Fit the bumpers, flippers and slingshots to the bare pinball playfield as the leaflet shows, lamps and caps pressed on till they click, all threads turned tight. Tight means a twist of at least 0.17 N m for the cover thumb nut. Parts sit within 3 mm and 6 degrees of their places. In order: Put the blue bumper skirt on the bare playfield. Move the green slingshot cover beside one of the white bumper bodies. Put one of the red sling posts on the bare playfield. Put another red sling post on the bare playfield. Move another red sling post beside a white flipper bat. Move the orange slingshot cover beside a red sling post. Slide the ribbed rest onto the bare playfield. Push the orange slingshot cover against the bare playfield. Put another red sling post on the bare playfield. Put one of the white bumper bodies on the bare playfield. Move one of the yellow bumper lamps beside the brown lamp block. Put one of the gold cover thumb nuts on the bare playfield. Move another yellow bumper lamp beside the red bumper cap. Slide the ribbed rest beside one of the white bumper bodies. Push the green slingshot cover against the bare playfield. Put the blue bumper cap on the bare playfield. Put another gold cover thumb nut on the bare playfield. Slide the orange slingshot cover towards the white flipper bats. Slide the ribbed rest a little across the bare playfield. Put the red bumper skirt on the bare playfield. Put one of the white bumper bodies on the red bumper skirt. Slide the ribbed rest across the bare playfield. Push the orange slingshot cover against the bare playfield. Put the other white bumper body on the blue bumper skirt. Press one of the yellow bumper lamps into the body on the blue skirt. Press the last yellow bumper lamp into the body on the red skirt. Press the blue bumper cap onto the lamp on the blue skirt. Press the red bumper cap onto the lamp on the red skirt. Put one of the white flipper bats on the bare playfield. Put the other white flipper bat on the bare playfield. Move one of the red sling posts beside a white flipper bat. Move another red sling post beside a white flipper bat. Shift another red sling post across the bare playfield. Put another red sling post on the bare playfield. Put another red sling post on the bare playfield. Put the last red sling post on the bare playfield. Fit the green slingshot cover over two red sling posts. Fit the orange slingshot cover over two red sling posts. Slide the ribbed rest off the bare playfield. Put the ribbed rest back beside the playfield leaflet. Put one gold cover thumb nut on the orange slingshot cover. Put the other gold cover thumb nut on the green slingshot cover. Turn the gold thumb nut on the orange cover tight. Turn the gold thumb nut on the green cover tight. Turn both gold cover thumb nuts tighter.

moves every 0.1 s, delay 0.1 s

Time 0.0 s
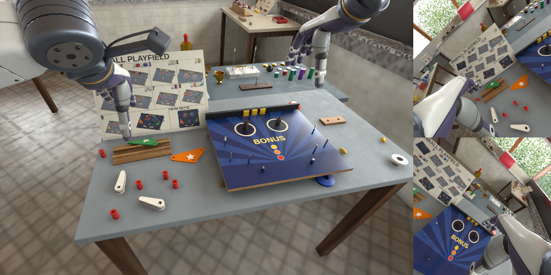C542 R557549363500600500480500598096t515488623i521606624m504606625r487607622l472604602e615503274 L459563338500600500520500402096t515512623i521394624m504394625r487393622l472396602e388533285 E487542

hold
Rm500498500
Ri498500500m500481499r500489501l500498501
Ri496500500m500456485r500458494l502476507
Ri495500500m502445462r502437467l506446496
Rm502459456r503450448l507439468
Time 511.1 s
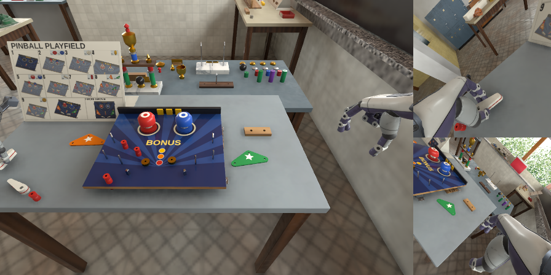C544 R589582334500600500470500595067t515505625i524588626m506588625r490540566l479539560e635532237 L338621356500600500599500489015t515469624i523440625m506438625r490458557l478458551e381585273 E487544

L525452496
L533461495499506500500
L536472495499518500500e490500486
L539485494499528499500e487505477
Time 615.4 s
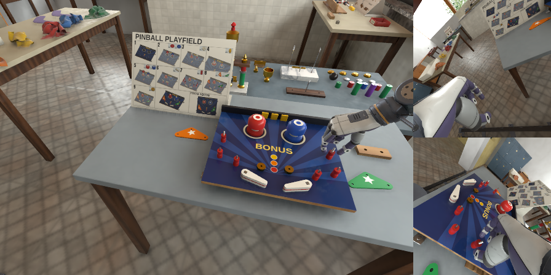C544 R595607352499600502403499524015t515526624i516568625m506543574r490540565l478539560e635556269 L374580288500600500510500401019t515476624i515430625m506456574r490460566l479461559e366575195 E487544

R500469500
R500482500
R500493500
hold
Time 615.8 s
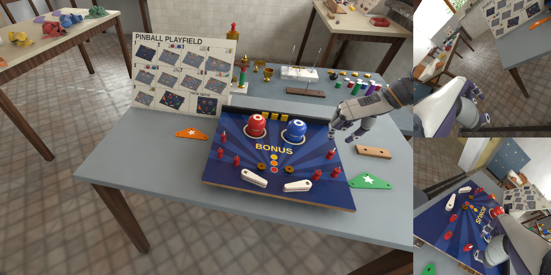C544 R595598352499600502403499524015t515526624i515568625m507544574r490540566l478539560e635555270 L374580288500600500510500401019t515476624i515430625m506456574r490460566l479461559e366575195 E487544

hold
B499499500
B497494496
B492483490
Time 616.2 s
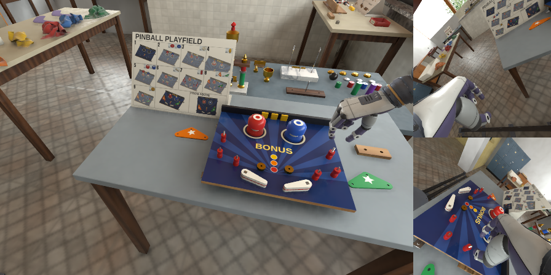C544 R595598352499600501403499524015t515526624i515568625m507544574r490540566l478539560e636555270 L374581288500600500510500401019t515476624i515430625m506456574r490460566l479461559e366575195 E487544

B486471482
B481459476
B478450471
B476443468
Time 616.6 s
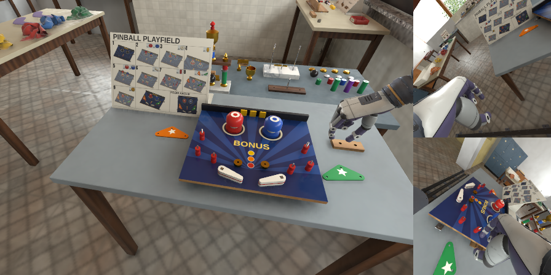C544 R595598352499600502403499524015t515526624i515568625m507544574r490541566l478539560e631555272 L374580288500600500510500401019t515476624i515430625m506456574r490460566l479461559e363575194 E487544

B475439465
B477438465
B480441467
B483446470
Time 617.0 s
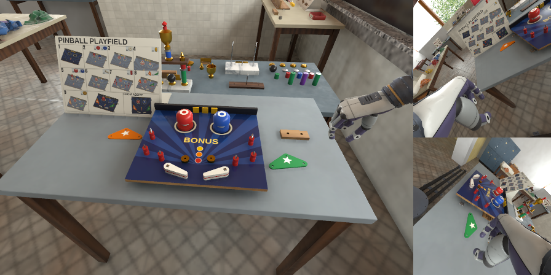C544 R595599352499600502403498524015t515526624i515568625m507544574r490540566l478539560e634555270 L374580288500600500510500401019t515476624i515430625m506456574r490460566l479461559e365575195 E487544

B487455475
B491466481
B495479488
hold
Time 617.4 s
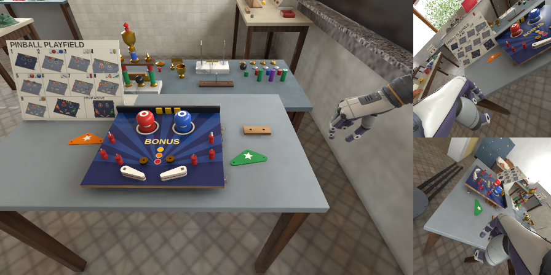C544 R595599352498600502403498524015t515526624i515568625m507544574r490540566l478539560e633555270 L373580288499600500510500401019t515476624i515430625m506456574r490460566l479461559e364575195 E487544

hold
hold
hold
hold
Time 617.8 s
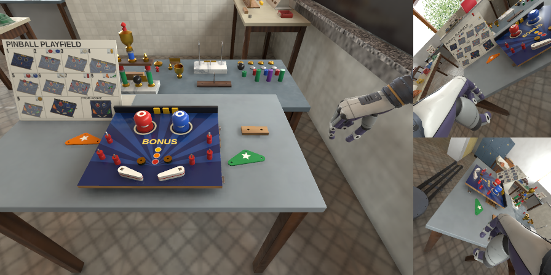C544 R595598352499600502403499524015t515526624i515568625m507544574r490541566l478539560e636555270 L374581288500600500510500401019t515476624i515430625m506456574r490460566l479461559e366575195 E487544

hold
hold
R499499500
hold
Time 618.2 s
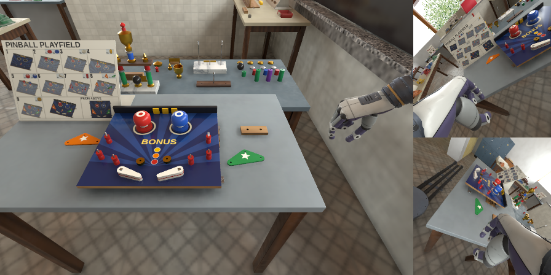C544 R595598352499600502403499524015t515526624i515568625m507544574r490540566l478539560e635555270 L374580288500600500510500401019t515476624i515430625m506456574r490460566l479461559e366575195 E487544

hold
hold
hold
R499501501
R498503505502501500500
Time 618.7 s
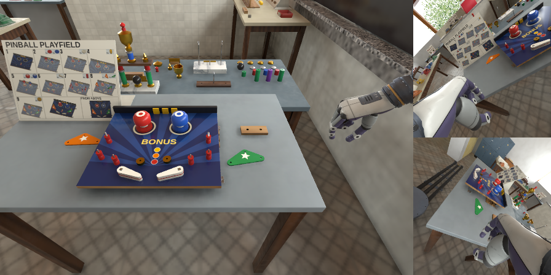C544 R595598352499600502403499524015t515526624i515568625m507544574r490541566l478539560e635556270 L374580288500600500510500401019t515476624i515430625m506456574r490460566l479461559e366575195 E487544

R497506510503502499500
R495509515505503499500
R492511520507505499500
R489513525510506499500e497511507
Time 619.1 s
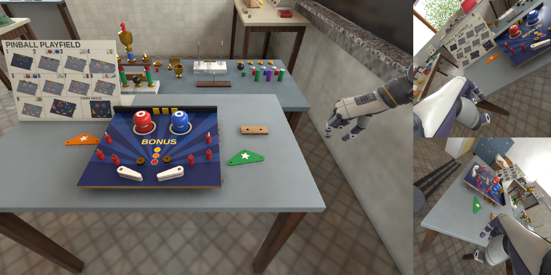C544 R593602358500600508404498528015t515526624i515568625m507544574r490541566l478539560e634559272 L374580288500600500510500401019t515476624i515430625m506456574r490460566l479461559e366575195 E487544

R486514530512506498500e495514511
R482513536514506498500e494515512
R477510541516506499500e492516515
R472507544519505500500e490518517
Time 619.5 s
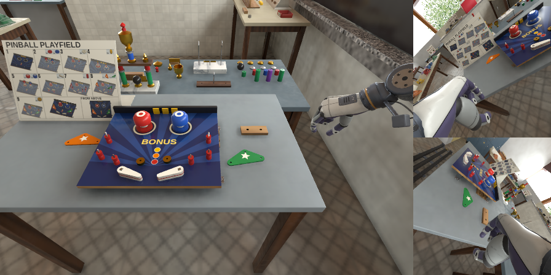C544 R588606369503597522406496534015t515526624i515568625m507544574r490541566l478539560e632565277 L374580288500600500510500401019t515476624i515430625m506456574r490460566l479461559e366575195 E487544

R464502547522504500500e487520521
R457495549525503501500e484520524
R447486550528502503500e482517526
R437476547531499504500e479516528
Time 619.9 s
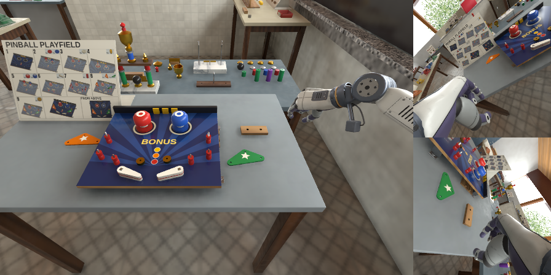C544 R574606389505587549408485536015t515526624i515568625m507544574r490541566l478539560e626573286 L374580288500600500510500401019t515476624i515430625m506456574r490460566l479461559e366575195 E487544

R427465541534496506500e475515531
R419454533535493507500e472514532
R419453523535492509500e472509531
R431463512530492509500e478501525
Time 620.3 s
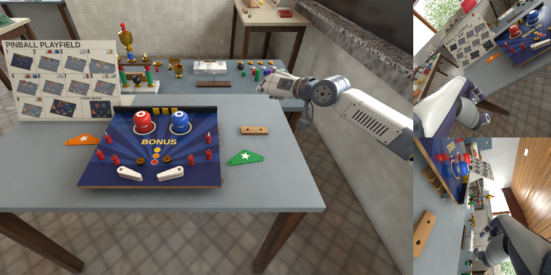C544 R545590407495558582408465519015t515526624i515568625m507544574r490541566l478539560e615578299 L374580288500600500510500401019t515476624i515430625m506456574r490460566l479461559e366575195 E487544

R448476505525491509500e484496519
R460482501521488509500e487493516
R464484497518485509500
R463486490515480506500e488489515
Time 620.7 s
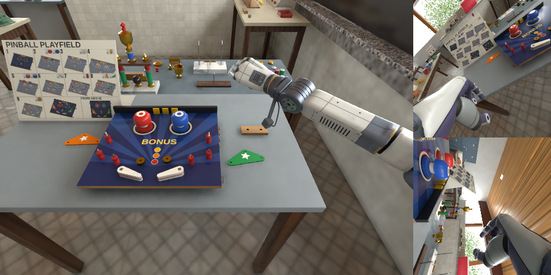C544 R524579410479527594412452494015t515526624i515568625m507544574r490541566l478539560e610576306 L374580288500600500510500401019t515476624i515430625m506456574r490460566l479461559e366575195 E487544

R460492482512476503500e487489515
R456497472510470499500e485487516
R452498462510465495500e482484518
R453498454510462490500e479479521
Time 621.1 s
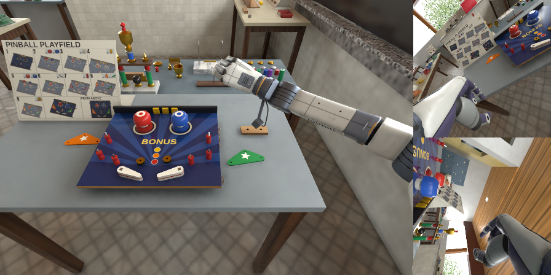C544 R507575401447511584423454457015t515526624i515568625m507544574r490541566l478539560e604571312 L374580288500600500510500401019t515476624i515430625m506456574r490460566l479461559e366575195 E487544

R458501449509461486500e478477520
R468508448507461482500
R482516451505462477500
R496522457503465473500
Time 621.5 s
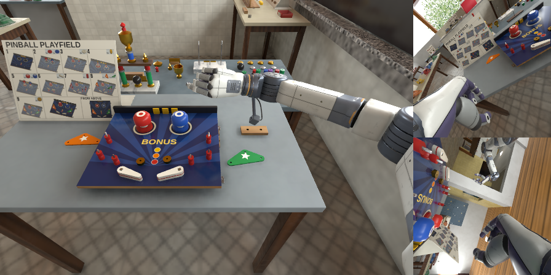C544 R490578380414518548449474418015t515526624i515568625m507544574r490541566l478539560e596562319 L374580288500600500510500401019t515476624i515430625m506456574r490460566l479461559e366576195 E487544

R509525463502469469500
R520525470500473466500e481474510
R529522479500477464500
R536517487500481463500
